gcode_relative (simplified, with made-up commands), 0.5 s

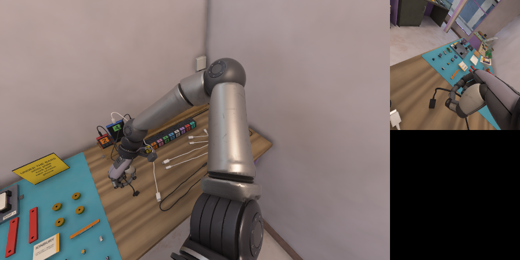R 398 -183 977, -13 6 -99, 40 91 0, 0, tips 15 31 91, 16 43 92, 5 38 53, -8 36 47. Base. Head -63 46. Camera 87 -74 1493, 31 -61 -72, -89 -45 0

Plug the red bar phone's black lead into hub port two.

G91 G1 X13.6 Y10.6 Z-52.0 A0.1 B0.1 C5.5 S0.0
